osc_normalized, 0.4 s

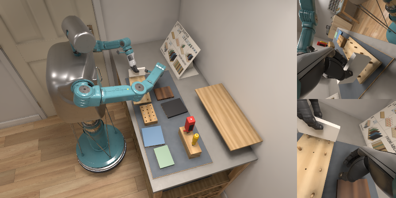R 529 69 66, -26 -10 -96, 47 86 -22, 30, tips 15 25 125, 21 69 125, 4 69 126. L 421 187 114, 38 -2 -93, 6 100 0, 10, tips 14 -34 124, 20 -59 126, 4 -60 125. Base. Camera 207 -986 1219, 16 61 -78, 97 -25 0

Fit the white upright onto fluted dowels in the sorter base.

[-0.002, -0.001, 0.000, 0.000, 0.000, 0.000, 0.37, 0.000, 0.000, 0.000, 0.000, 0.000, 0.000, 0.000, 0.000, 0.000, -0.002, -0.001, -0.014, 0.000, 0.000, 0.000, 1.00, 0.000, 0.000, 0.000, 0.000, 0.000, 0.000, 0.000, 0.000, 0.000, 0.000, 0.000, 0.000]
